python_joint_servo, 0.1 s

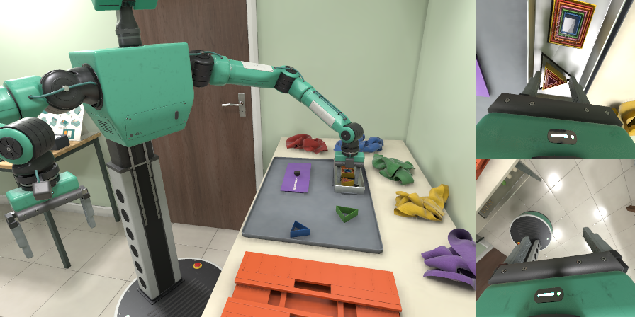R joints 14 86 -18 132 -95 90 -137, 382 -409 281, 0 0 -100, 0 -100 0, 110. L joints 61 66 -91 72 88 -59 -57, 549 593 34, 1 -1 -100, 89 46 1, 57. Torso joints 760. Base. Camera 1008 -503 640, -65 65 -39, 73 69 -7
right.servo_j([0.245, 1.505, -0.309, 2.309, -1.660, 1.566, -2.386])
right.gripper.move(0.110)
left.servo_j([1.060, 1.157, -1.594, 1.251, 1.530, -1.028, -0.992])
left.gripper.move(0.057)
torso.move(0.760)
base.move(0.000, 0.000, 0.000)

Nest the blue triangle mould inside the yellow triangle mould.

right.servo_j([0.240, 1.506, -0.311, 2.309, -1.665, 1.560, -2.386])
left.servo_j([1.101, 1.181, -1.612, 1.298, 1.526, -1.052, -0.967])
torso.move(0.762)
